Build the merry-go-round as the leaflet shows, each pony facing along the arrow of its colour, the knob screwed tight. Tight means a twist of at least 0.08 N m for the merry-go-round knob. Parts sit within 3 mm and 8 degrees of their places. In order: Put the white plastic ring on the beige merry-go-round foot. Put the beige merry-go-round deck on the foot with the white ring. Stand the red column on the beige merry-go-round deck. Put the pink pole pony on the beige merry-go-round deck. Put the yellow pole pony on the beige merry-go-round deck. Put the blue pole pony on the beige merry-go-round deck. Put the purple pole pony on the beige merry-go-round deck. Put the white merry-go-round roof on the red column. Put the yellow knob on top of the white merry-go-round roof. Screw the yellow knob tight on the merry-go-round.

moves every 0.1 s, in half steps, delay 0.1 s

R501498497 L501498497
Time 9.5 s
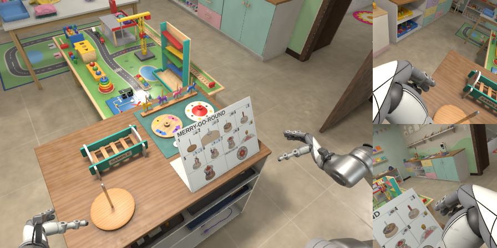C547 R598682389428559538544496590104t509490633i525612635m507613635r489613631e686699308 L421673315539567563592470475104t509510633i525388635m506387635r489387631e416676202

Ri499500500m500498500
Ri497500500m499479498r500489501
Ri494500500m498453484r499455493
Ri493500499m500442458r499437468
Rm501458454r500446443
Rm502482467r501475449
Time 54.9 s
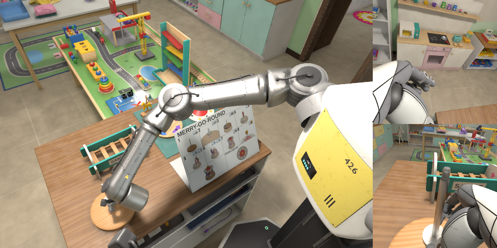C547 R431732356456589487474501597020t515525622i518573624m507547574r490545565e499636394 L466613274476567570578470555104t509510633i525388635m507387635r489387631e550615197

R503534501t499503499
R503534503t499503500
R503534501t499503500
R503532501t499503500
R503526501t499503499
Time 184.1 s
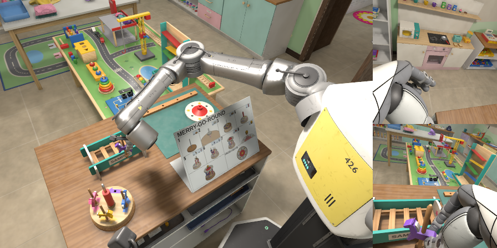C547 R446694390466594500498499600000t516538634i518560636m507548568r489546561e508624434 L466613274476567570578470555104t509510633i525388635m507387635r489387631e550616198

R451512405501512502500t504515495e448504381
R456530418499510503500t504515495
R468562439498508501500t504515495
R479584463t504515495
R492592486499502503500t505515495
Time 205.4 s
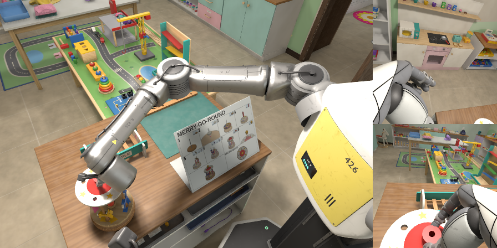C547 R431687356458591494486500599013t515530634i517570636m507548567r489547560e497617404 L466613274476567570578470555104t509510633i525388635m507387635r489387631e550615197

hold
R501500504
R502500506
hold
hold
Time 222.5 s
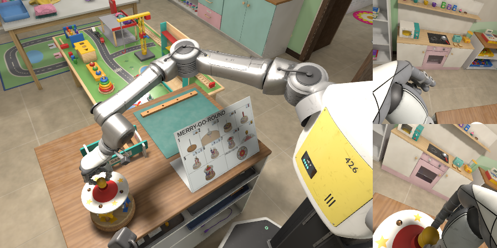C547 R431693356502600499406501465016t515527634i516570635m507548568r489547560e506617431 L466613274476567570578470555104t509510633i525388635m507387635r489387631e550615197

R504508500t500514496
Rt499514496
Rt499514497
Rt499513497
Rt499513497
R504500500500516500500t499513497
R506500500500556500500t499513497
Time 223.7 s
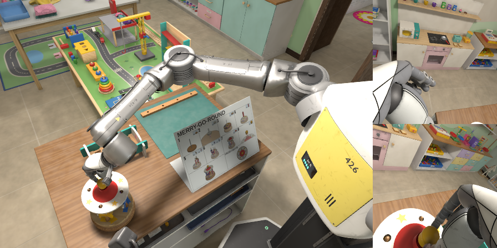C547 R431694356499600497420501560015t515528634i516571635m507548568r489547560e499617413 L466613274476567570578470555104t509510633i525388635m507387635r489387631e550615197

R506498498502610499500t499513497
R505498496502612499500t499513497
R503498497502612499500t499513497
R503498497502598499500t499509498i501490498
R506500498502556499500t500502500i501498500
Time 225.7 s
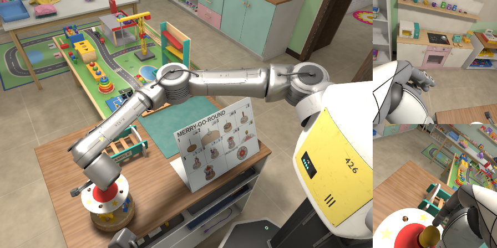C547 R431694356499600500432499573022t514523634i516578635m507546578r489543570e498618409 L466613274476567570578470555104t509510633i525388635m507387635r489387631e550615197

R502498499499390498500
R503498501500390500500
R503498501497388499500m500500501
R501496502496402500500t500502500i500497500
R497494503497446503500t501505500i500495500
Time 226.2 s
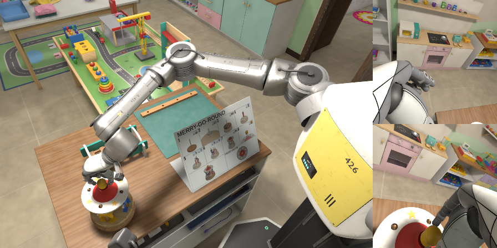C547 R432695355501600502402502480023t514523634i516578635m507547580r489543571e504616429 L466613274476567570578470555104t509510633i525388635m507387635r489387631e550616197

R499496503496484501500i500495500
Rt501504500i500494500
Rt500499500i500494500
Rt500501500i500498500
Rt500506499i501494498m500500499r500500499
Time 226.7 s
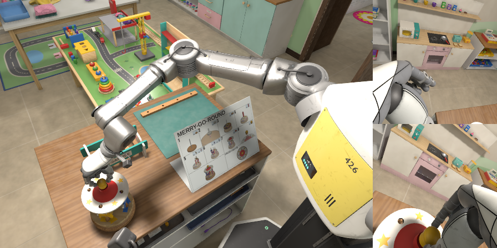C547 R431694355500600500406500465017t515527634i516572636m507547580r489543571e505616431 L466613274476567570578470555104t509510633i525388635m507387635r489387631e550615197

Rt501513497i502489496m500500496r500500497
R503498501500514500500t501515496i502486496
R504498500500552500500t501514496m500500496r500500497
R504498499501588502500t501514497m500500497r500500497e474500444
R502498499501606502500t501513497i502485496m500500497r500500497
R502496499503612501500t501513497m500500497r500500497
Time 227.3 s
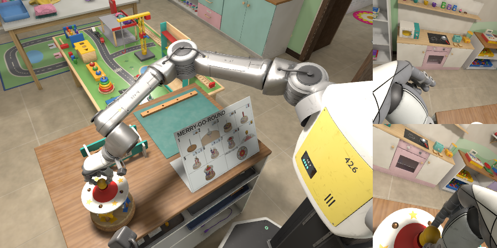C547 R431695356500600499400500510014t515529634i516572635m507547575r489544567e501616422 L466613274476567570578470555104t509510633i525388635m507387635r489387631e550616198

R502498499503612501500t501513497m500500497r500501497
R502498499503612501500t501513497i502486496m500500497r500501497
R504498500502612499500t501514496m500500497r500501497
R504498499502610499500t501514496m500501497
R502498499502608499500t501514496r500501498
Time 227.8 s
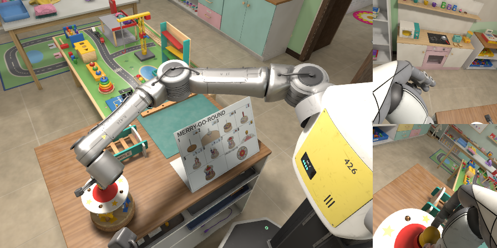C547 R431694356500600499458501591014t515529634i517571635m507547570r489545562e496621395 L466613274476567570578470555104t509510633i525388635m507387635r489387631e549616198

R504496499502600499500t501510498i501490498
R506498500502564499500t500503499i500496499m500500501r500500501
Rt500499500i501500500m500499501
Ri501500500
Rt500498500
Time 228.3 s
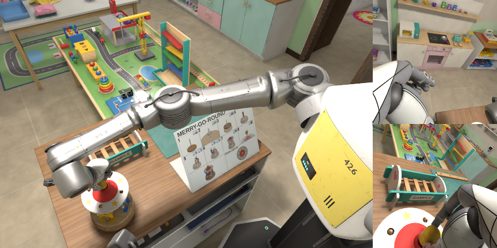C547 R431694355500600501515499599016t515528634i517574636m507547569r489545562e496624378 L466613273476567570578470555104t509510633i525388635m507387635r489387631e550616198

Rt500498500i500500499
Rt500497500i500502499
Rt500497500
R503496503500492500500i500502500
R501496504500454500500
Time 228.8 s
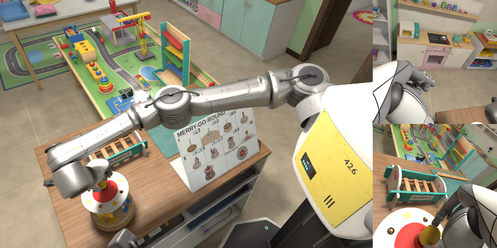C547 R431694355500600501513499599021t514525634i517577635m507547569r489545562e496623379 L466613273476567570578470555104t509510633i525388635m507387635r489387631e550616198

R503498503500414500500i500500501
R506500504500394500500m500500503r500499503
R504498505497390499500i499500500m500500507r500499506
R503498503497390499500r500499506
R503498501499390498500m500500507r500499505
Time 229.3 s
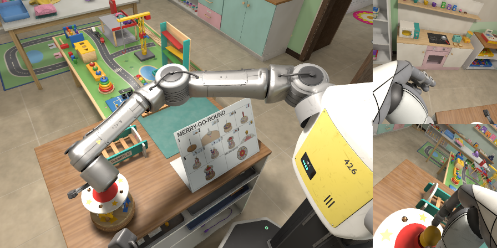C547 R431694355500600501435499576021t514524634i517577636m507547574r490544566e497616407 L466613274476567570578470555104t509510633i525388635m507387635r489387631e550616198

R503498501499390498500m500499503r500500503
R503498501497390499500m500500502r500500502
R503498501496392500500m500501502r500500502
R501498504496398500500e523500555
R500496504496436501500
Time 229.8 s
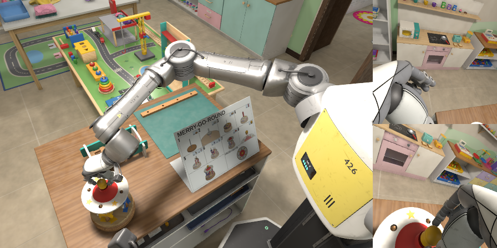C547 R432695355501600502401501484022t514524634i516577635m507547579r490543571e504613428 L466613274476567570578470555104t509510633i525388635m507387635r489387631e550616197

R496494501494476502500
hold
hold
R503498501500502500500i500499500
Rt501503501i500495500
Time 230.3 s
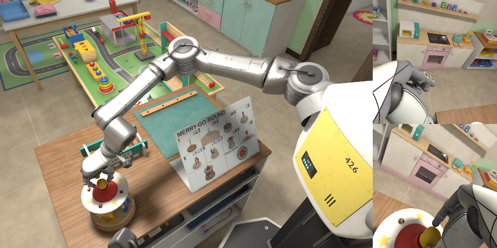C547 R431695355500600500406500465022t514524634i516577635m507547580r490543572e505613430 L466613274476567570578470555104t509510633i525388635m507387635r489387631e550615197

hold
Rt501504500i500495500
Rt501505500i500495500
Rt500501500i500499500
Rt501506499i501494499m500500499r500500499
Rt501512497i502489497m500500496r500500497
R502498499500504500500t501515496i502485496
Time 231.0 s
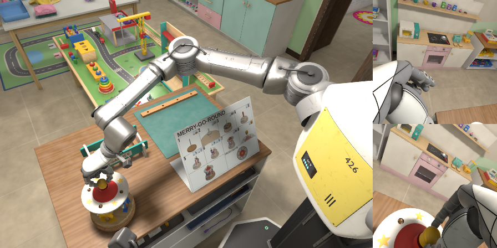C547 R431694355500600501406500465016t515528634i517572636m507547580r490543571e505613430 L466613274476567570578470555104t509510633i525388635m507387635r489387631e550615197

R504498499500540500500t501514496m500500497r500500497e488502475
R504498500500580500500t501516496i501485496m500500497r500500497
R502498499501602502500t501515497m500500497r500500497
R502498499501610502500t501514497m500500497r500500497
R502498499503612501500t501515497m500500497r500500497
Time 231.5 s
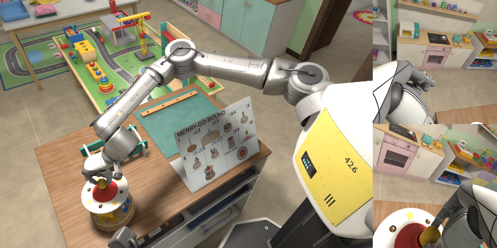C547 R431695355500600499403500524014t515529634i516572636m507548574r490543566e500613418 L466613274476567570578470555104t509510633i525388635m507387635r489387631e550615197

R503498501503612501500t501515496m500500497r500501497
R504498500503612501500t501515496m500500497r500501497
R504498500502612499500t501515496m500500497
R504498500502610499500t501515496m500501497r500501498
R504498499502606499500t500513496i502486496
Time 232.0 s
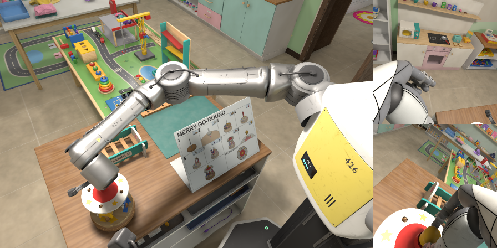C547 R431695356499600499472501596014t515529634i516572636m507548569r490544562e496620390 L466613274476567570578470555104t509510633i525388635m507387635r489387631e550615197

R504498500502576499500t500506499i501494499m500500501r500501500
R506498500502532499500t500499500i500499500r500499501
Ri500499500r500499501
Rt500498500i500499500
Ri500500499
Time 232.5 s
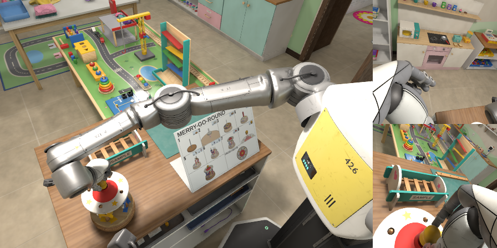C547 R431695355500600500515500599016t515528634i516574636m507548570r490544562e496622378 L466613274476567570578470555104t509510633i525388635m507387635r489387631e550615197

Rt499498500i500501499
Rt499495500i500504499m500500502r500500502
Rt499496500i500504500m500499506r500499505
Ri501503500m499499508r500499506
Ri501500500r500499506
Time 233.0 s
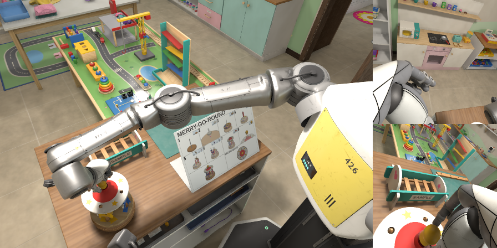C547 R431695355500600500515499599023t514524634i516579635m507547574r490544565e496622377 L466613273476567570578470555104t509510633i525388635m507387635r489387631e550615197

R501496504501468502500i500499500m500500504r500500504
R501496504500422500500r500500503
R504498505500398500500m500500502
R506498504499392498500
R503498503499390498500
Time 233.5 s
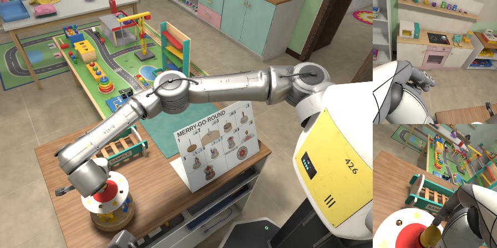C547 R431695355499600501458499591023t514523634i516578635m507547579r490543571e496616398 L466613274476567570578470555104t509510633i525388635m507387635r489387631e550615197

R503498501497390499500
R503498501497390499500
R503498501497390499500
R501496502497390499500
R503498503497394499500e526496567
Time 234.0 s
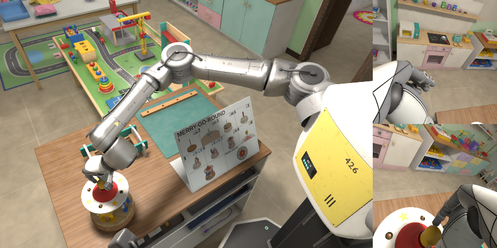C547 R432695355501600502400500510023t514523634i516578635m507547580r490543571e502611423 L466613274476567570578470555104t509510633i525388635m507387635r489387631e550616197

R501496502496424501500t501504500i500496500
R496494501494466502500t501505500i500495500e506500515
Rt501505500i500495500
R500496500t501504500i500495500
Rt500499500i500495500
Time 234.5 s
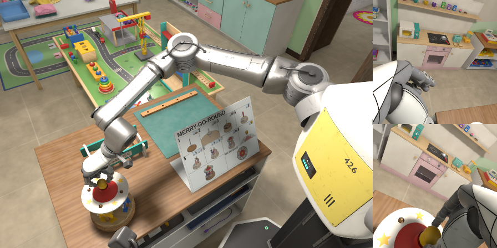C547 R431695355500600501406500465017t515527634i516574636m507547580r490543571e504610429 L466613274476567570578470555104t509510633i525388635m507387635r489387631e550616198

Rt500501500i500498500
Rt501507498i501494498m500500499r500500499
Rt501513497i501489497m500500497r500500497
Rt501516496i502486496m500500496
Rt501514496r500500497
R504498500500526500500t501515496i502486496m500500497r500500497e494510483 Le497500503
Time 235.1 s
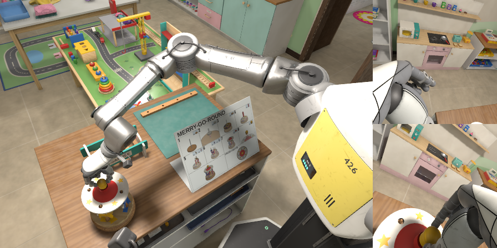C547 R431695355500600500406500466014t515529634i517572635m507547576r490543568e504610429 L466613274476567570578470555104t509510633i525388635m507387635r489387631e550616198

R503498501500570500500t501514496m500500497r500500497
R502498499500598500500t501514497m500500497r500500497
R502498499503610501500t501514497m500500497r500501497
R502498499503612501500t501514497m500500497r500501497
R503498501503612501500t501514496m500500497
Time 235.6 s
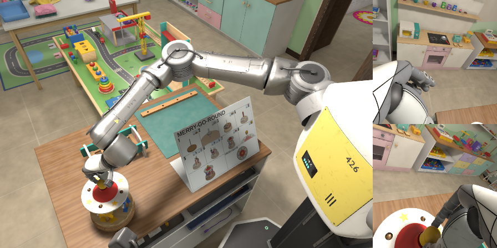C547 R431695356500600499412501548014t515529634i516572635m507547571r490544563e498611413 L466613274476567570578470555104t509510633i525388635m507387635r489387631e550615197

R504498500503612501500t501514496m500501497r500501498
R504498500503612501500t501514496
R504498500502610499500t501514496r499501499
R504496500502608499500t501514496m500501499r499502499
R506498500502588499500t500508498i501492498r500501500
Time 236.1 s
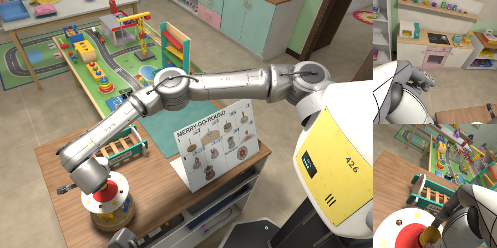C547 R431695356500600500495500600014t515529634i516572635m507548568r489546561e496619385 L466613274476567570578470555104t509510633i525388635m507387635r489387631e550615197

R506498500502546499500t500501500i500499500m500500501r501499500
Rt500499500i501500500m500499501
Rt500498500i500499500
Ri500500499
Rt500498500
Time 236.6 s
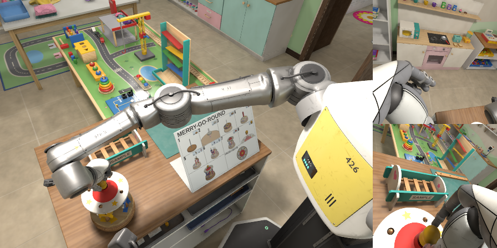C547 R431695355500600501515499599017t515528634i516574635m507548569r490545561e496621377 L466613274476567570578470555104t509510633i525388635m507387635r489387631e550615197

Rt499497500i500503500
hold
R503496501499478503500i500502500
R503496503500436500500t500499500m500500503r500500503
R505498507500404500500t500499500m500499504r500499504e493466593
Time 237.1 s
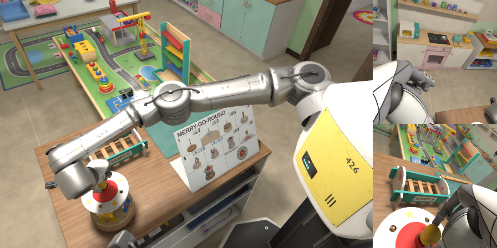C547 R431695355500600501493499600021t514525634i516578635m507547570r490545561e496619384 L466613273476567570578470555104t509510633i525388635m507387635r489387631e550615197

R504498505499392498500m500499505r500499505e501460598
R503498503499390498500m500500506r500499505
R503496501497390499500m500500506r500500505e514478597
R503500501497390499500r499500504
R501496502498390501500r499500503
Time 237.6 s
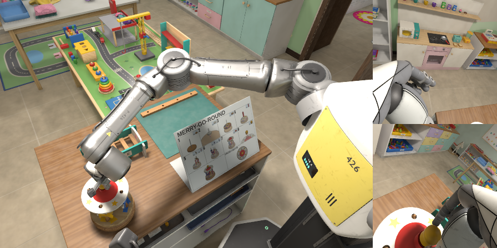C547 R432695355500600501411500545022t514524634i516578635m507546578r490544569e498610412 L466613274476567570578470555104t509510633i525388635m507387635r489387631e550616197

R501496502498392501500m500501502
R503498503497396499500r500500501
R501496504497412499500
R499494503496450501500e509504524
hold
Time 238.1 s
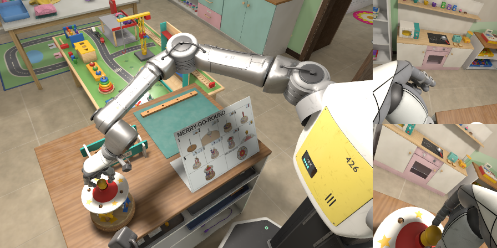C547 R432695355500600502406500466022t514524634i516578635m507547580r489543571e504609428 L466613274476567570578470555104t509510633i525388635m507387635r489387631e550616197

hold
hold
Rt500501500i500499500
Rt501504500i500496500
hold
Ri500496500
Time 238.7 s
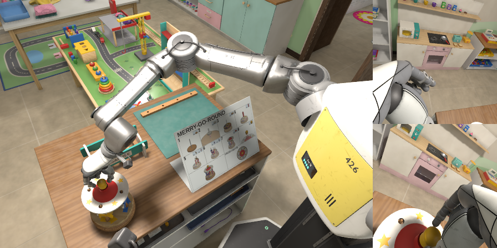C547 R431695355500600501406500466019t515526634i516576635m507547580r489543571e504609428 L466613274476567570578470555104t509510633i525388635m507387635r489387631e550616198

Rt501503500i500496500
Rt500498500
R503500501500512500500t500499500i500501500
R503500501500548500500t500505499i500496499m500500499e488508475
R503498501500584500500t501511498i501490498m500500496r500500497
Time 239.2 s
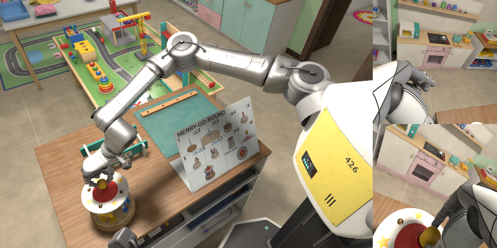C547 R432695355500600500402500480017t515527634i516574635m507547580r489543571e503609426 L466613274476567570578470555104t509510633i525388635m507387635r489387631e550616198

R502496499501604502500t501514497i502486497
R502496499503610501500t501512497m500500497r500500497
R502496499503610501500t501513497i502486496m500500497r500500497
R504496499503612501500t501513497m500500497r500500497
R504496499503612501500t501513497m500500497r500500497
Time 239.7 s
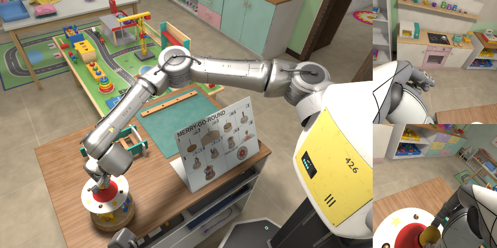C547 R431695356500600499431500573014t515529634i517572635m507548574r489544566e497613405 L466613274476567570578470555104t509510633i525388635m507387635r489387631e550616198

R504496499502610499500t501514497m500500497r500501497
R504496499502608499500t501513497m500500497r500501497
R504496499502602499500t501511497i501489497
R506496500502566499500t500504499i500496499m500500501r500499501
R506498500503526501500t500499500i500499500m500500502r500499502
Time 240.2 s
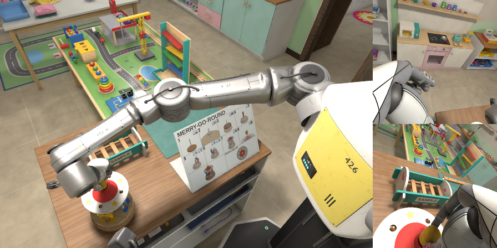C547 R431695355500600500513500599014t515530634i517573635m507548571r489544563e496621378 L466613273476567570578470555104t509510633i525388635m507387635r489387631e550616198

Ri501500500
R505496502500500500500t500498500
Rt500498500i500500499
Rt500497500i500501500
Rt500497500i500502500
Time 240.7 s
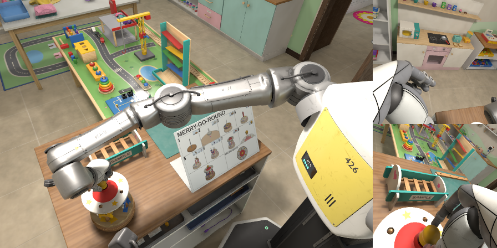C547 R431695355500600501515499599018t515527634i517576635m507548573r489544564e496621377 L466613274476567570578470555104t509510633i525388635m507387635r489387631e550616198

R503496503498494501500
R503496503498458501500e494478541
R504498505500416500500
R504498505500396500500
R504498505499392498500m500500502r500500502e505472601
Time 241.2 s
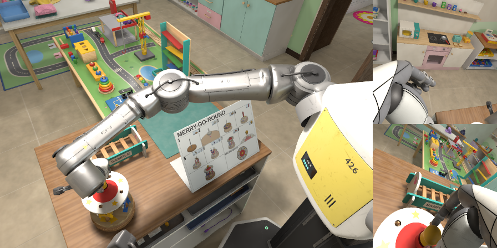C547 R431695355499600501464499593021t514525634i517577635m507548573r489544564e495613392 L466613273476567570578470555104t509510633i525388635m507387635r489387631e550616197

R503498503499390498500t500499500i499500500m500499504r500500504 Le498500501
R503498501500390500500m500499505r500500505
R502494499498390501500m499500505r500500504
R503498501497390499500r500500503
R501498504497394499500
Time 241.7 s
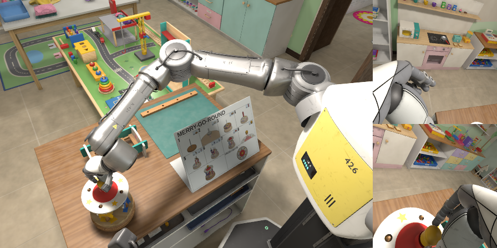C547 R432695355500600502401500516022t514524634i516577635m507547579r489543570e500607418 L466613274476567570578470555104t509510633i525388635m507387635r489387631e550615197

R501498504497398499500i500499500m500500501
R499496503496428500500t501503501i500496500
Ri500495500
R499498503496496501500t501504500i500495500e500504500
R502498499498500501500t501505500i500495500
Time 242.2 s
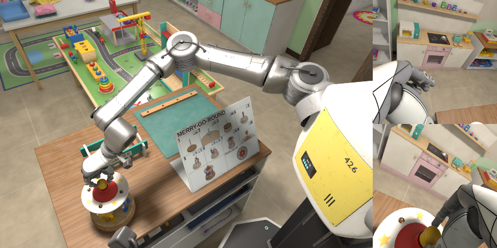C547 R431695355500600501406500465017t515527634i517574636m507547580r489543571e503608427 L466613274476567570578470555104t509510633i525388635m507387635r489387631e550615197

Rt501505500i500499500
Rt500505499i500495499
Rt501509497i501489497m500500497r500500497
R502498499500502500500t501514496i502484496
R502500499500530500500t501514496i502485496m500500496r500500497e493516488
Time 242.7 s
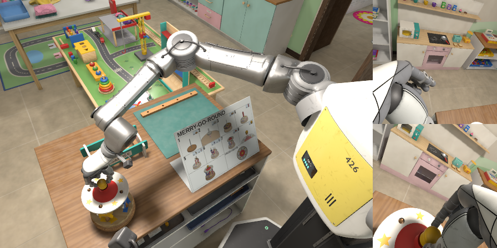C547 R431695355500600501406500466014t515529634i517572635m507547577r489543569e503608427 L466613274476567570578470555104t509510633i525388635m507387635r489387631e550615197

R503498501500570500500t501515496m500500497r500500497
R503498501500596500500t501515496m500500497r500500497
R502498499501608502500t501514497m500500497r500500497
R503498501503612501500t501514497m500500497r500501497
R504498500503612501500t501514497m500500497r500501497
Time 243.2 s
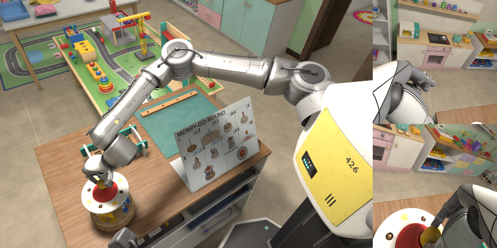C547 R431695355500600499412501548014t515529634i517572636m507547573r489544564e498610412 L466613274476567570578470555104t509510633i525388635m507387635r489387631e550615197

R504498500504610500500t501514496m500500497r500501497
R504498500504610499500t501514496m500500497
R504498500502612499500t501514497m500501497r500501498
R506498500502610499500t501514497
R506498500502586499500t500508498i501492498m500501500
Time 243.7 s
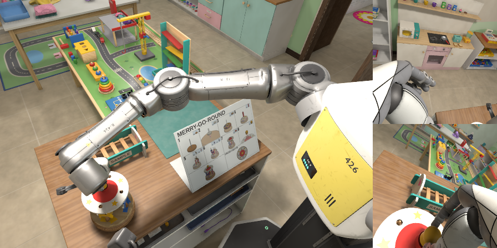C547 R431695356500600500496500600014t515530634i517572636m507548568r489545561e496619384 L466613274476567570578470555104t509510633i525388635m507387635r489387631e550615197

R508498499500544500500t500501500i500499500m500499501r500499501
R509498501501512502500t500499500i500499500
Rt500498500i500499500m500499501
R505498502500500500500t500498500i500499500
Rt500498500i500500499
